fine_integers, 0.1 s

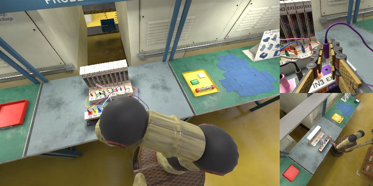R 418 178 197, 88 -41 -25, -42 -91 1, 12. Base. Camera 40 180 923, 50 -12 -85, -23 -97 0
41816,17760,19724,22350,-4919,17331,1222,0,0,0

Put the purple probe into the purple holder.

41832,17898,18153,22046,-3693,18867,737,7,5,-1
